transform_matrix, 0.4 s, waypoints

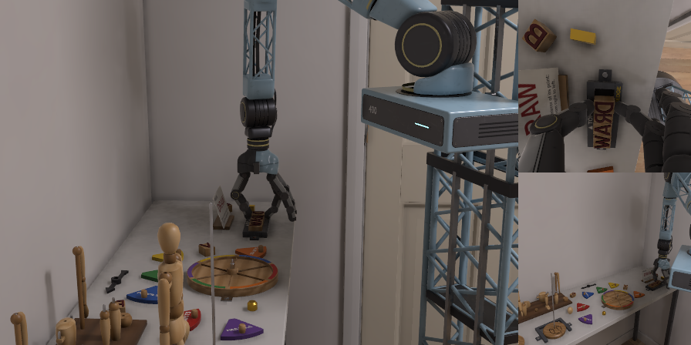R 305 -460 40, 0 0 -100, -92 40 0, 31, tips 0 -29 175, 30 94 176, 0 25 178, -30 94 176. Camera 947 1395 647, -32 -92 -25, -94 33 -1
matrix: -0.400 -0.916 -0.001 0.305 -0.916 0.400 -0.004 -0.460 0.004 -0.001 -1.000 0.040; gripper: 0.031; thumb: 0.000 -0.029 0.175; index: 0.030 0.094 0.176; middle: 0.000 0.025 0.178; ring: -0.030 0.094 0.176

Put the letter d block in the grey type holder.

matrix: -0.401 -0.916 -0.001 0.305 -0.916 0.401 -0.004 -0.460 0.004 -0.001 -1.000 0.039; gripper: 0.034; thumb: 0.000 -0.031 0.175; middle: 0.000 0.026 0.178
